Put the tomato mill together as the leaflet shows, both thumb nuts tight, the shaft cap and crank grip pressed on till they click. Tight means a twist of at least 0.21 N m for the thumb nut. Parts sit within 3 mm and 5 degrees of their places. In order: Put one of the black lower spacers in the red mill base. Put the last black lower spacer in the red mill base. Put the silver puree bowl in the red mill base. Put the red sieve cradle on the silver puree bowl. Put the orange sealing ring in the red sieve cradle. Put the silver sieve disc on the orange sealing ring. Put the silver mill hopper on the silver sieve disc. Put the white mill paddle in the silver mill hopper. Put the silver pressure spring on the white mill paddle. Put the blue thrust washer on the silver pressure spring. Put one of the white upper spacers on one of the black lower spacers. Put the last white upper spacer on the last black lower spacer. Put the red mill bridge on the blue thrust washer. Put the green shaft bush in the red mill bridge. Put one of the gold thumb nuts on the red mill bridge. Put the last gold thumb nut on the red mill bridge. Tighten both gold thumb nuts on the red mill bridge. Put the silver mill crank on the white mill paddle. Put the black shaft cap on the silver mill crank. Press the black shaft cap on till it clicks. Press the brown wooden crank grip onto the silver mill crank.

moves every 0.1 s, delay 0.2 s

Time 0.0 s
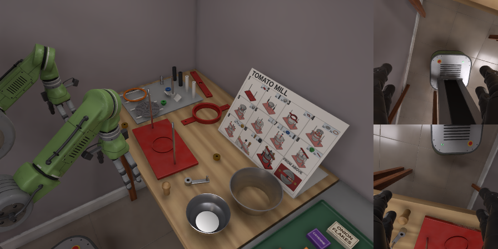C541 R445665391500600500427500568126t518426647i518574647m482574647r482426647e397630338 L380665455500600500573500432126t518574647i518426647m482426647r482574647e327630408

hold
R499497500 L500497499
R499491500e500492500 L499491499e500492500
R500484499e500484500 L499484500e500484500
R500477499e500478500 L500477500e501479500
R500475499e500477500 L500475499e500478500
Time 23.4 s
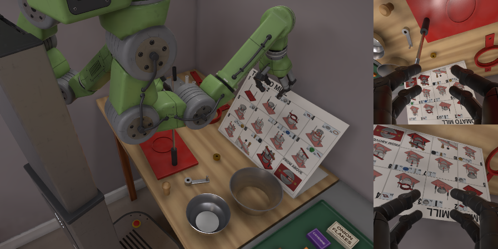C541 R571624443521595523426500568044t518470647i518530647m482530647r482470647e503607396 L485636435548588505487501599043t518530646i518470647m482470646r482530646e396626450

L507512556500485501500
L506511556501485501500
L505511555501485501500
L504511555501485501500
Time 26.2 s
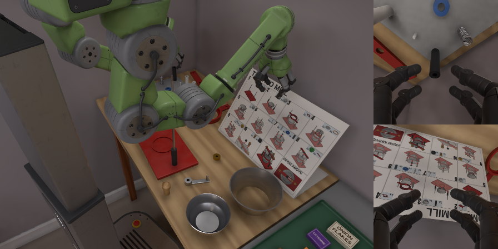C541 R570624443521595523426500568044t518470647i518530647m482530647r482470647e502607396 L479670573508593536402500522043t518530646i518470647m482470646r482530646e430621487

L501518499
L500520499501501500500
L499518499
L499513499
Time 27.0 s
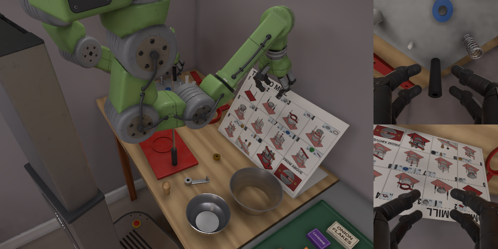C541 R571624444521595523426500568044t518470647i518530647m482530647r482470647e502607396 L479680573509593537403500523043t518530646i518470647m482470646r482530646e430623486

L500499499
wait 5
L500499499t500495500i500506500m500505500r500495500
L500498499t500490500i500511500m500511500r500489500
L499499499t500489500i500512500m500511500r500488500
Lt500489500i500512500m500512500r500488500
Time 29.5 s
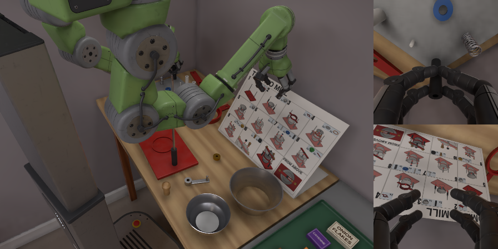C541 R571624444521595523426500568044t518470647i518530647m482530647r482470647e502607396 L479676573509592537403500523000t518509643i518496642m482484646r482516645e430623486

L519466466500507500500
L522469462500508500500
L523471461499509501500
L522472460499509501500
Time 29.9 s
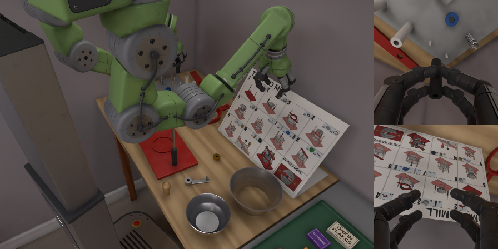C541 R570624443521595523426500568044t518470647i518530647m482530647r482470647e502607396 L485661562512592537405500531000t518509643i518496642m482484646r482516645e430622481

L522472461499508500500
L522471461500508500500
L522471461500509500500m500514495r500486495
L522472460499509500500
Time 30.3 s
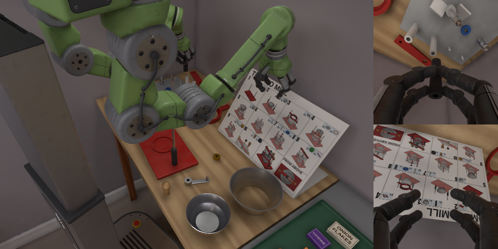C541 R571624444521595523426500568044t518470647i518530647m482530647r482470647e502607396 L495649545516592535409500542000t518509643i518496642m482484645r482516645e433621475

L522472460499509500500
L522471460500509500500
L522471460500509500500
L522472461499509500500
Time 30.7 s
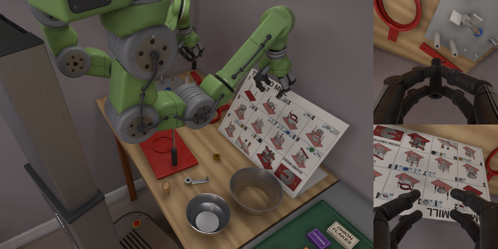C541 R571624443521595523426500568044t518470647i518530647m482530647r482470647e502607396 L505638529521592533416500554000t518509643i518496642m482484646r482516645e436618471

L521473462499508500500
L520473463500508500500
L517477468500507500500
Re501501501 L512482476500505500500e508484493
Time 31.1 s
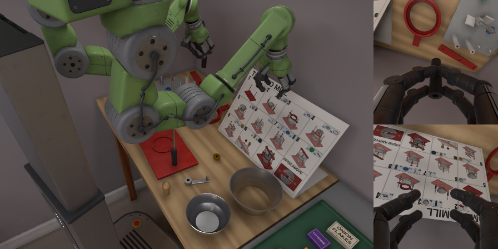C541 R571624443521595523426500568044t518470647i518530647m482530647r482470647e502607396 L515626512524592530423500563000t518509643i518496642m482484646r482516645e442613466

L506490487499503500500
hold
hold
hold
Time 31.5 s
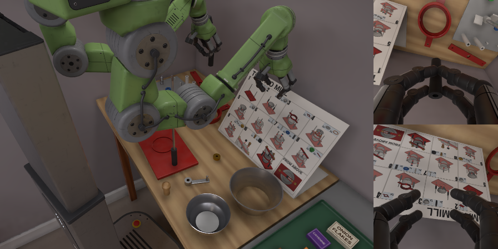C541 R571624443521595523426500568044t518470647i518530647m482530647r482470647e502607396 L520620504526592528427500568000t518509643i518496642m482484646r482516645e445607463

L498499500
hold
hold
L497499500
hold
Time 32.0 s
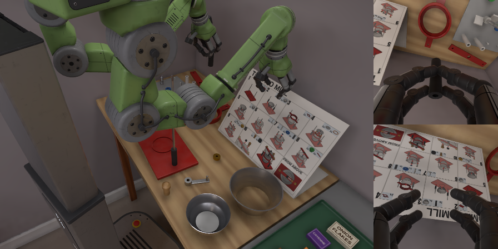C541 R571624443521595523426500568044t518470647i518530647m482530647r482470647e502607396 L520620504526592528427500568000t518509643i518496642m482484646r482516645e445607463

hold
hold
hold
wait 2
B495502500
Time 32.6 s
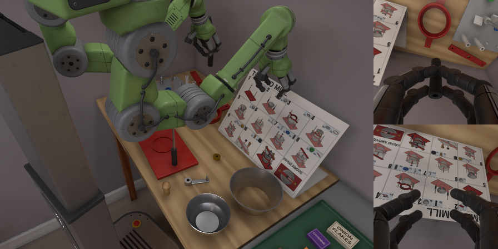C541 R571624443521595523426500568044t518470647i518530647m482530647r482470647e502607396 L519620504526592528427500568000t518509643i518496642m482484646r482516645e445607463

B486505500
B474509500
B462513500
B452516500
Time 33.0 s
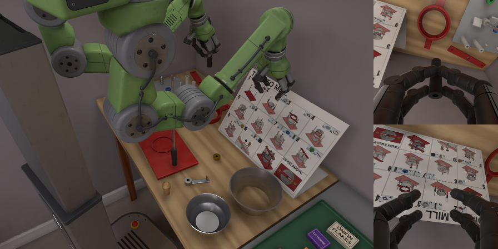C541 R569625442520595523426500568044t518470647i518530647m482530647r482470647e500607395 L517621503526593527427500569000t518509643i518496642m482484646r482516645e442607462

B445519500
B441520499
B438521499
B439521500
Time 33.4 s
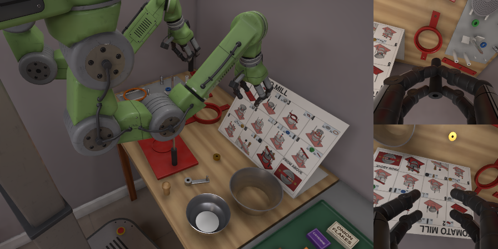C541 R547623431521595523426500568044t518470647i518530647m482530647r482470647e482607385 L496619491526592528427500569000t518509643i518496642m482484646r482516645e424607452

B442520500
B447518500
B454516500
B464513500
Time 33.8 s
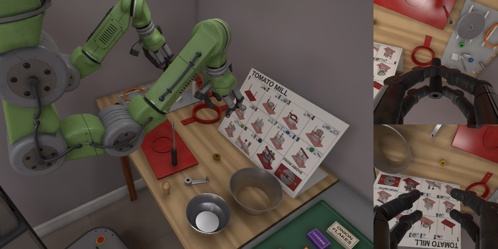C541 R524624418521595523427500568044t518470647i518530647m482530647r482470647e458607372 L473620479526592528427500569000t518509643i518496642m482484646r482516645e401607440

B475509499
B487504500
hold
hold
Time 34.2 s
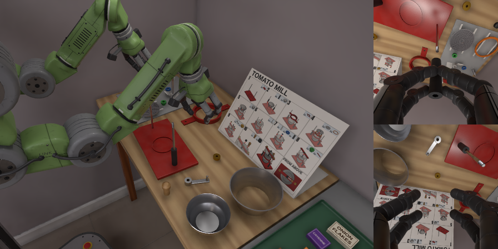C541 R509623410522595523427500568044t518470647i518530647m482530647r482470647e443607364 L458619471527592528427500569000t518509643i518496642m482484646r482516645e386607432

hold
hold
hold
hold
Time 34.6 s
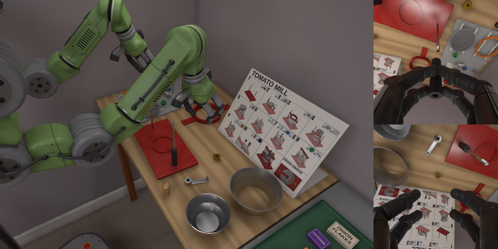C541 R512625412521595523427500568044t518470647i518530647m482530647r482470647e443607364 L461620473526593527427500569000t518509643i518496642m482484646r482516645e385607431

hold
hold
hold
hold
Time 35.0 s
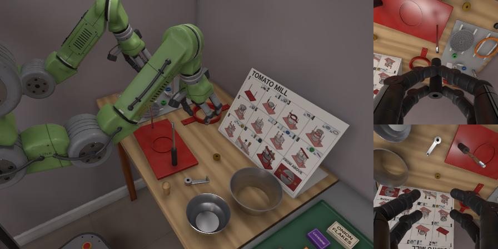C541 R510623411521595523427500568044t518470647i518530647m482530647r482470647e442607363 L459619471526592528427500569000t518509643i518496642m482484646r482516645e385607431

hold
L500504502
L501509505
L501509504
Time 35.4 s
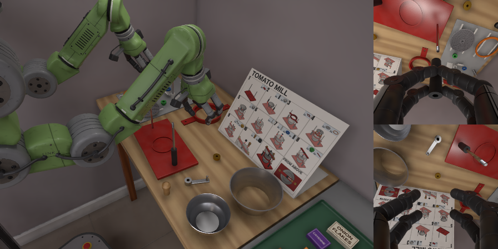C541 R511624411521595523427500568044t518470647i518530647m482530647r482470647e442607364 L460620472526592528427500569000t518509643i518496642m482484646r482516645e385607431

L500505502
L500502500500500500500
hold
hold
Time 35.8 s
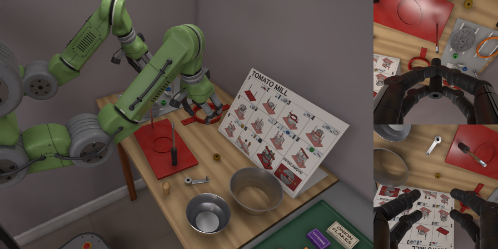C541 R511624411521595523427500568044t518470647i518530647m482530647r482470647e442607364 L461624474526593528427500569000t518509643i518496642m482484646r482516645e385609432

hold
hold
L498499500
hold
L497500499
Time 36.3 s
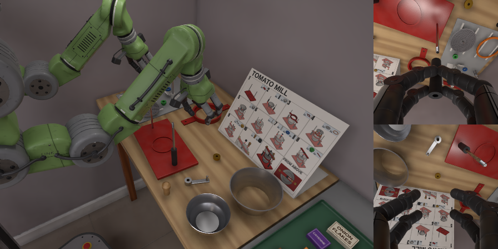C541 R511624411521595523427500568044t518470647i518530647m482530647r482470647e442607364 L461624473526593528427500569000t518509643i518496642m482484646r482516645e385609432

L494500497
L492501495500499499500
L491502494
L492503495
L494503497
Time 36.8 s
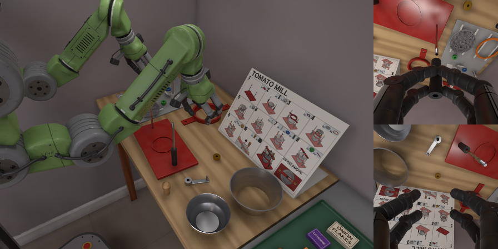C541 R511624411521595523427500568044t518470647i518530647m482530647r482470647e442607364 L459624473526592528427500568000t518509643i518496642m482484646r482516645e384610431

L496503498
L498502499
hold
hold
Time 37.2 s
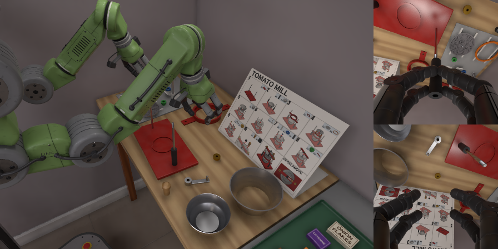C541 R511624411521595523427500568044t518470647i518530647m482530647r482470647e442607364 L457626471526592528427500568000t518509643i518496642m482484646r482516645e382611430

hold
hold
L499500500500500499500
hold
L499501500
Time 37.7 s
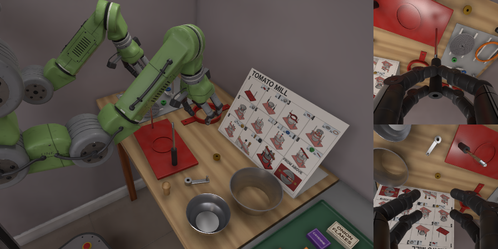C541 R511624411521595523427500568044t518470647i518530647m482530647r482470647e442607364 L457626471526592528427501568000t518509643i518496642m482484646r482516645e382612430

L499502500
L498502500
L498502499
L498503499
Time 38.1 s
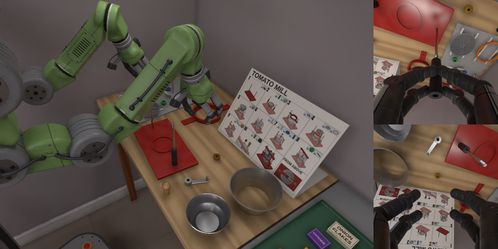C541 R511624411521595523427500568044t518470647i518530647m482530647r482470647e442607364 L458627471527592528427501568000t518509643i518496642m482484646r482516645e381612430

L499503499
hold
L499500500
hold
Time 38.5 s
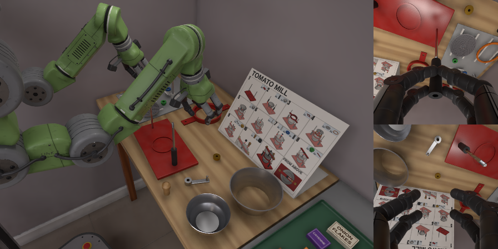C541 R511624411521595523427500568044t518470647i518530647m482530647r482470647e442607364 L458628471527592528427501568000t518509643i518496642m482484646r482516645e381613430

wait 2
L498513500
L498527500
L498534500
L498534500
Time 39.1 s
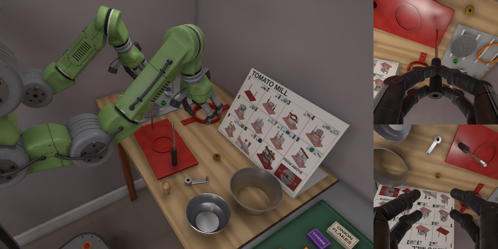C541 R511624411521595523427500568044t518470647i518530647m482530647r482470647e442607364 L458632471527592528427501568000t518509643i518496642m482484646r482516645e380614429

L498535499
L499536499
L499535499
L498535499
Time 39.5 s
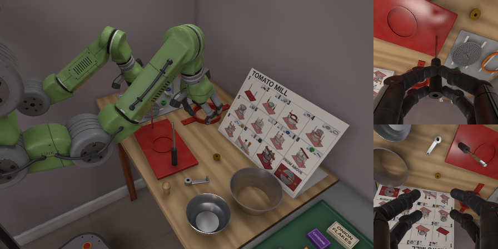C541 R511624411521595523427500568044t518470647i518530647m482530647r482470647e442607364 L458647471527592528426501568000t518509643i518496642m482484646r482516645e376622428

L498535500
L498535500
L498534500
L498533499
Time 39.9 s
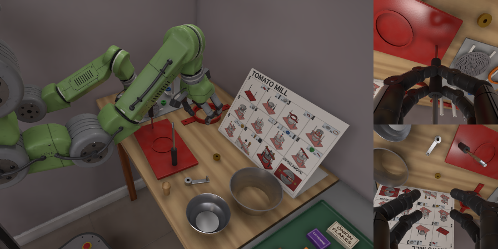C541 R511624411521595523427500568044t518470647i518530647m482530647r482470647e442607364 L458663471527592528426501568000t518509643i518496642m482484646r482516645e373627426

L499525499
L499517499
L498510500
L498506500
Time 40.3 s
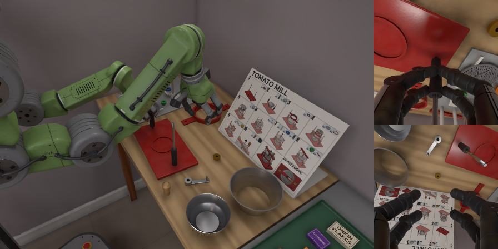C541 R511624411521595523427500568044t518470647i518530647m482530647r482470647e442607364 L458676471527592528426501568000t518509643i518496642m482484646r482516645e370630425

L499503500
hold
hold
hold
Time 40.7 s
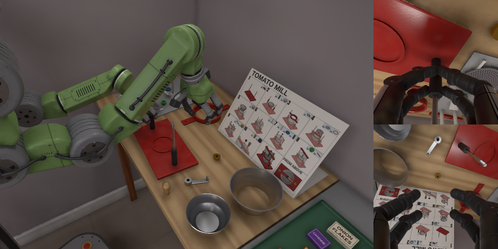C541 R511624411521595523427500568044t518470647i518530647m482530647r482470647e442607364 L458678471527592528427501568000t518509643i518496642m482484646r482516645e369631425

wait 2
Rt500496501i500504501m500504501r500496501
Rt500478502i500522502m500522502r500478502
Rt500453496i500547496m500547496r500453496
Rt500441484i500561484m500561484r500439484
Rt500453479i500550480m500550480r500450480
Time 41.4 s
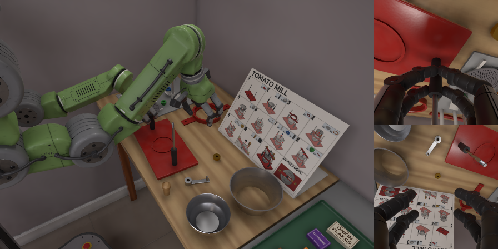C541 R511624411521595523427500568071t518456649i518543649m482543649r482457649e442607364 L458678471527592528427501568000t518509643i518496642m482484646r482516645e369631425

hold
Rt500493494
Rt500493494i500504497m500504497r500496497
Rt500495494
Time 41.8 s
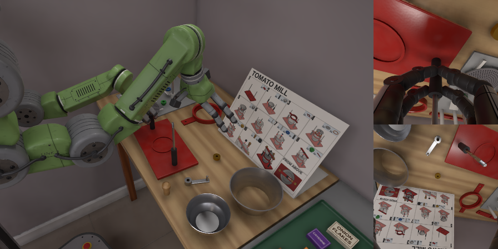C541 R511624411521595523427500568126t518406634i518600631m482600631r482400631e442607364 L458678471527592528427501568000t518509643i518496642m482484646r482516645e369631425

hold
R499502497t500503501i500496502m500496502r500504502 Lt500499500i500502499m500513495r500487495
R500511489498500501500t500509507i500489506m500489506r500511506 Lt500505501i500495501m500506497r500494497
R501523479497500503500t500512510i500487507m500487507r500513507 Lt500514503i500483504m500494500r500506500
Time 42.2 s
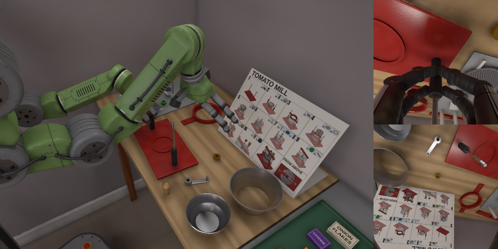C541 R511624411521595523427500568126t518399627i518603629m482603629r482397629e442607364 L458678471527592528427501568000t518509643i518496642m482484646r482516645e369631425

R502532471496500504500t500505505i500501500m500501500r500499500 Lt500519503i500476505m500487501r500513501
R502537466495500504500t500507504i500490506m500490506r500510506 Lt500515502i500480503m500486501r500514501
R502539465495500505500t500501501i500496502m500496502r500504502 Li500488501m500490501r500510501
R502539465494501505500t500503502i500498500m500498500r500502500 Lm500496500r500504500
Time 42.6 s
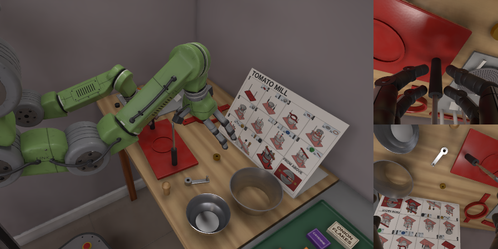C541 R512635401516597518427500568126t518409636i518594634m482594634r482406634e441610360 L458678471527592528427501568031t518525646i518478646m482476646r482524646e369631425

R502538466494501504500t500501502i500499501m500499501r500501501
R502538466494500504500t500507503i500485507m500485507r500515507 L498496500
R502539465494500504500t500500501i500498501m500498501r500502501 L498481500
R502538465495500504500t500505502i500493503m500493503r500507503 L499465500
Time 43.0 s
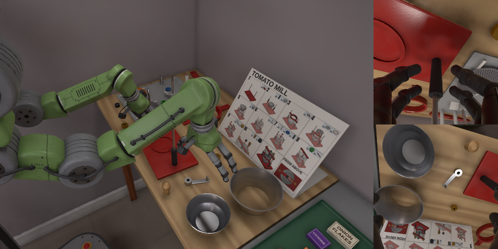C541 R513652386509599511427500568126t518413638i518588637m482588637r482412637e439615356 L458678471527592528427501568043t518530647i518470646m482470646r482530646e369631425

R502536467495500504500t500497499i500506498m500506498r500494498 L499453499
R502533470495500504500t500498499 L499447499
R502525477496501502500 L499444500
R500517485497500501500 L497444502
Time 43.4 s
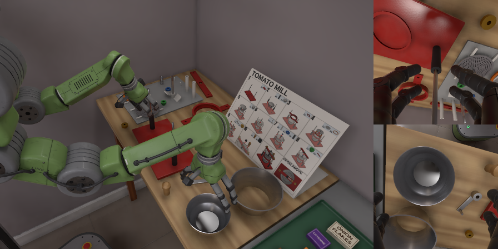C541 R514668372502600504427499568126t518415640i518584640m482584640r482416640e438620353 L457663471528592528427501568043t518530647i518470646m482470646r482530646e371628426

R499507493498500500500 L488449508499500501500
R498501498 L477458516
L465472525499500502500
L457483530499500502500
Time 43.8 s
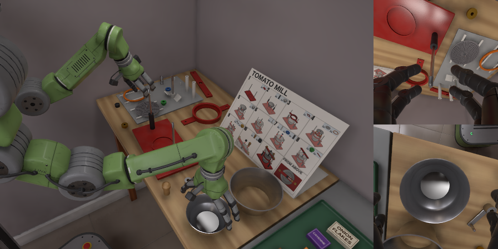C541 R515675366500600500427500568126t518413639i518587639m482587639r482413639e439621352 L455641473527592527427501568044t518530647i518470646m482470646r482530646e376622428

L454488533498500502500
R499499500 L454488533
Re501501500 L455488533499500502500e483489509
L454488533499500502500
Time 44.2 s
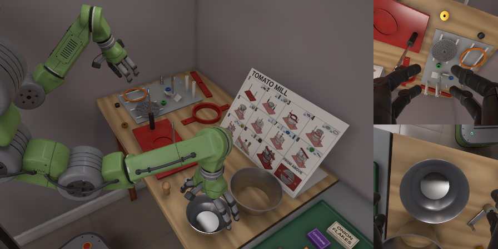C541 R514675366500600500427500568126t518413639i518587639m482587639r482413639e439621352 L437633486526593525427502568044t518530647i518470646m482470646r482530646e370619432

L454488533499500502500
L454489533499499502500
L454488533499499502500
L456488531499500502500
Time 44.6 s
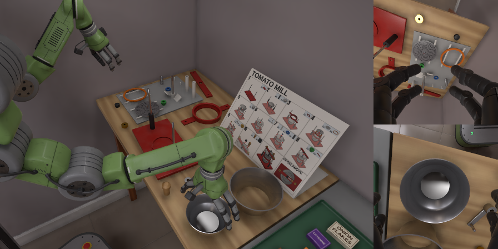C541 R515675366500600500427500568126t518413639i518587639m482587639r482413639e439622352 L419628500524594524427502568044t518530647i518470646m482470646r482530646e363614436

L464490526500500502500
L473492519500500502500
L485495510
hold
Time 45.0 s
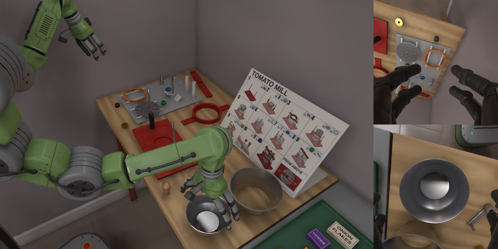C541 R514675366500600500427500568126t518413639i518587639m482587639r482413639e439622352 L402624512522595522427501568044t518530647i518470646m482470646r482530646e359610442

hold
hold
hold
L499500499
